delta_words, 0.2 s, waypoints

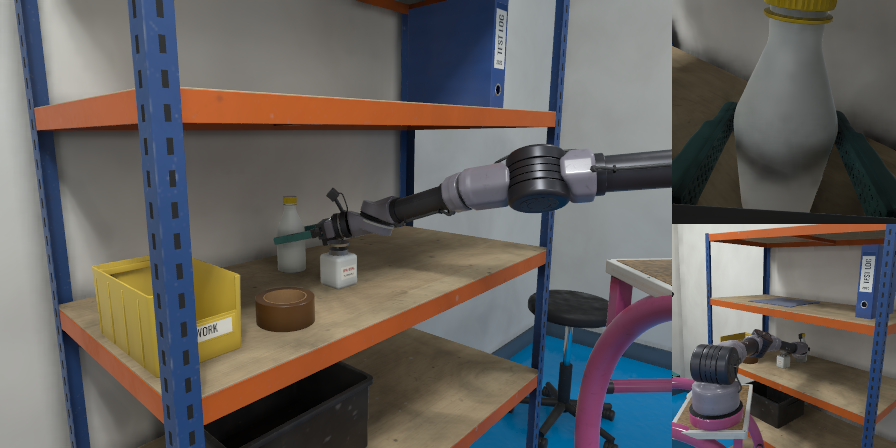R -135 252 1187, -96 22 18, 19 1 98, 80. Camera 339, 0 18 98, 100 1 0

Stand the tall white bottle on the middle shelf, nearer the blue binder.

R right 0 tipaway 0 close 6
